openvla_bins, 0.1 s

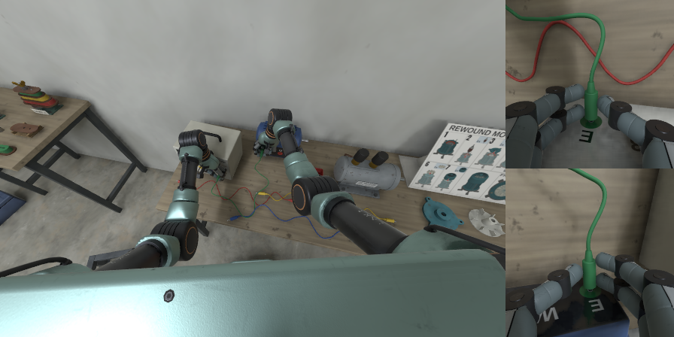R 44 -73 837, -23 46 85, -96 -26 -12, 12, tips 0 -16 145, 12 14 147, -12 13 147. L -155 34 787, 21 55 81, -92 -16 35, 12, tips 0 16 146, 12 -13 147, -12 -12 147. Base. Camera 742, 0 -54 -84

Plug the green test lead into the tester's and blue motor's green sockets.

127 129 128 129 127 126 21 128 130 128 128 123 128 128 125 129 128 129 128 129 129 130 22 128 127 128 128 134 128 128 131 128 128 128 128
